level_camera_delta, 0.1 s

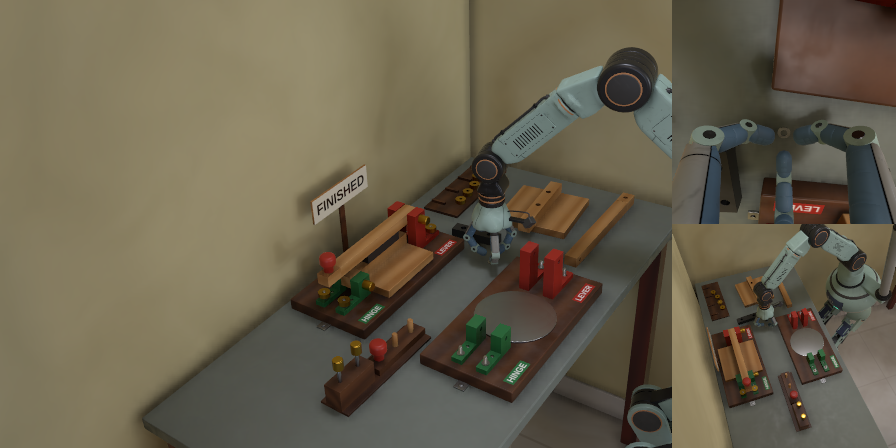R 264 1133 1640, 0 100 -1, -87 0 -49, 24, tips 0 -20 132, 17 10 133, -17 10 133. Base. Camera 1150, -5 52 85, 100 9 0

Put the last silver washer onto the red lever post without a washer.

R499510500500500500499t500500500i500499499m500500500 B500500500
